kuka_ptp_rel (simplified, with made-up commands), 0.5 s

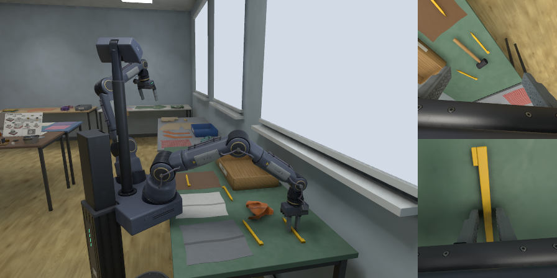R joints 45 54 -3 56 -14 56 -98, 451 -621 16, 0 0 -100, -84 54 0, 26. L joints 16 -5 7 65 -21 99 -1, 363 418 530, 26 8 -96, -30 95 0, 110. Torso joints 594. Base. Camera -511 -1096 688, 66 71 -25, 73 -68 0

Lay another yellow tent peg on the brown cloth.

R: PTP_REL {A1 0.03, A2 0.29, A3 -0.02, A4 -0.30, A5 0.00, A6 0.05, A7 -0.01}
R: GRIP(0.3)
